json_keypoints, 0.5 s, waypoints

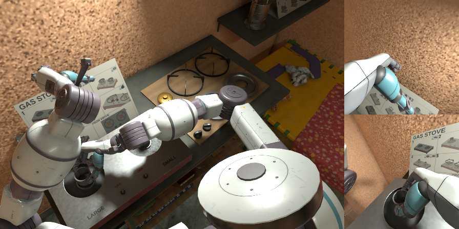R 553 359 105, -35 63 -69, 87 50 1, 33, tips 21 22 153, 21 94 155, 9 56 79. L 738 280 412, 70 -38 -61, -55 -83 -11, 119, tips 21 13 152, 30 -130 154, 6 -130 154. Camera 64 254 1013, 52 -27 -81, -44 -90 2
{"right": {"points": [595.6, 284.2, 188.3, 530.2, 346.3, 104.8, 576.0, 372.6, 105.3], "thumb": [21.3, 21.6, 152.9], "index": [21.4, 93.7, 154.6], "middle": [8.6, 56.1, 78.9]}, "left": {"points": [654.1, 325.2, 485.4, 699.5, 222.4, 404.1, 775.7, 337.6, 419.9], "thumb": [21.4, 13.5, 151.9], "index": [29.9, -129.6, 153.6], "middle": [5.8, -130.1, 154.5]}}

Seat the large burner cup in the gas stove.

{"right": {"points": [594.6, 284.2, 175.2, 535.8, 350.1, 91.8, 568.3, 368.8, 92.1], "thumb": [22.5, 35.1, 151.0], "index": [23.0, 80.1, 152.8], "middle": [8.6, 56.2, 78.9]}, "left": {"points": [654.2, 324.6, 485.2, 699.7, 221.9, 403.9, 775.8, 337.1, 419.8]}}
